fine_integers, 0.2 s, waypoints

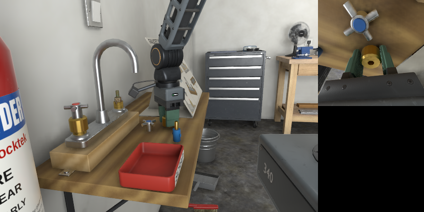R 347 -382 22, 0 -1 -100, 46 -89 1, 37. Base. Camera 307 264 240, 10 -96 -26, -99 -9 -4
34714,-38244,2186,30433,7352,-22,3723,0,0,0

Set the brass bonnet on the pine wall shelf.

34797,-38301,1678,30419,7369,-19,5223,15,0,-1
